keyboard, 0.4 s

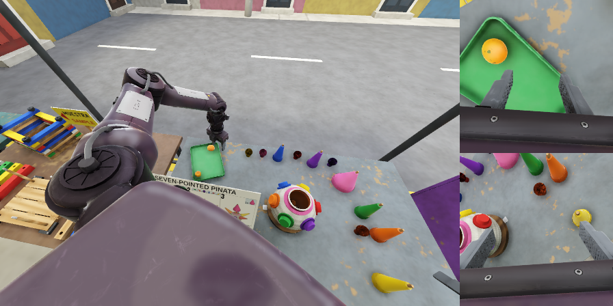R 527 477 -65, 15 80 58, 64 37 -67, 110. L -66 674 547, 0 100 0, 79 0 -62, 60. Base. Head 40 54. Camera 1567, 0 81 59, 100 0 0

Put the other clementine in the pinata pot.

L> a50 f25 w48 q10
